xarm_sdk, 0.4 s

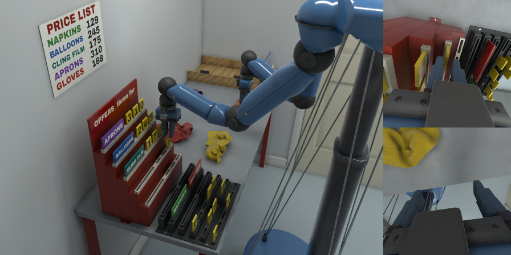R 371 -342 212, 0 0 -100, 0 -100 0, 94. L 600 87 224, 0 0 -100, -100 0 0, 18. Base. Camera 66 1286 1097, 28 -79 -54, -94 -34 1
right.set_servo_cartesian([370.9, -342.0, 212.0, -180.0, -0.1, 0.0])
right.set_gripper_position(850)
left.set_servo_cartesian([599.8, 86.7, 223.7, -180.0, 0.0, -89.9])
left.set_gripper_position(161)
base.move(0.0, 0.0, 0.0)

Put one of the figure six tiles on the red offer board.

left.set_servo_cartesian([559.8, 95.7, 253.7, -179.4, 0.2, -89.9])
base.move(0.1, 0.1, 0.0)
